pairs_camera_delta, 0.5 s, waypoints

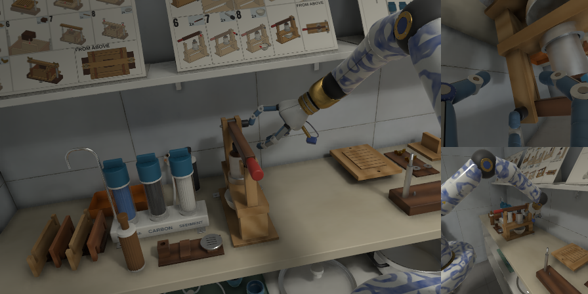R 121 -36 942, -71 49 50, -65 -21 -73, 76, tips 0 -46 147, 40 23 147, -40 23 147. Camera 585, -11 -90 -43

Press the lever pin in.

position x=-7 y=+1 z=-1 rotation rx=+0.0 ry=+0.0 rz=+0.0 grip=+1 thumb thumb_x=+0 thumb_y=+0 thumb_z=+0 index index_x=+0 index_y=+0 index_z=+0 middle middle_x=+0 middle_y=+0 middle_z=+0
